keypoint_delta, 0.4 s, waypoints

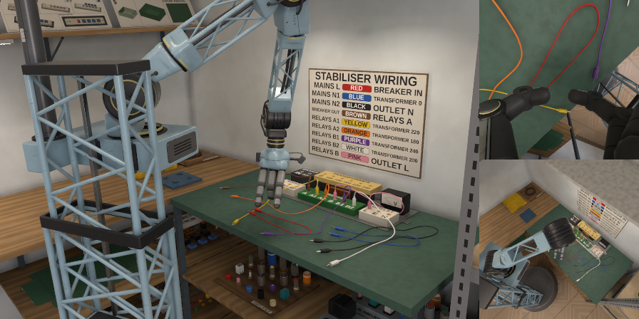R 89 569 1420, -7 99 -8, -23 -9 -97, 26, tips 0 -25 157, 30 124 157, 0 24 160, -30 123 159. Camera 1505, -1 29 96, 100 5 0

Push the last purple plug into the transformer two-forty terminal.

R523550393404472521403472530t500500500i500500500m500500500r500502498
